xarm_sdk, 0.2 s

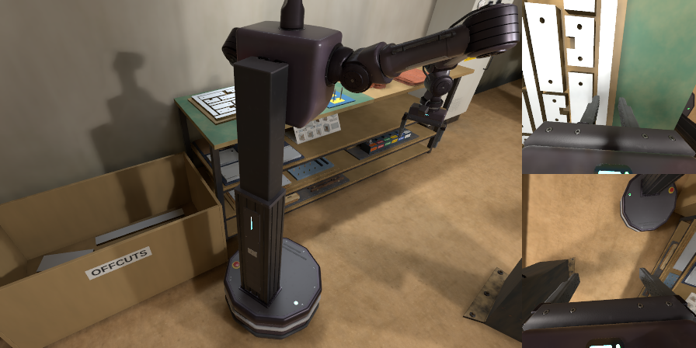R 302 -413 1076, 0 0 -100, 0 100 0, 110. L 567 481 930, 1 2 -100, -36 -93 -2, 34. Base. Camera -795 -496 1635, 64 46 -61, 58 -81 0
right.set_servo_cartesian([301.5, -412.7, 1076.0, 179.9, -0.2, 180.0])
right.set_gripper_position(850)
left.set_servo_cartesian([566.6, 481.0, 930.3, -179.0, 0.0, -21.2])
left.set_gripper_position(264)
base.move(0.0, 0.0, 0.0)

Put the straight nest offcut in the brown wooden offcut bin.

right.set_servo_cartesian([301.8, -412.6, 1075.9, 179.9, -0.1, 180.0])
left.set_servo_cartesian([579.4, 501.3, 913.5, -175.0, 0.3, -21.2])
base.move(-0.1, -0.2, 0.0)
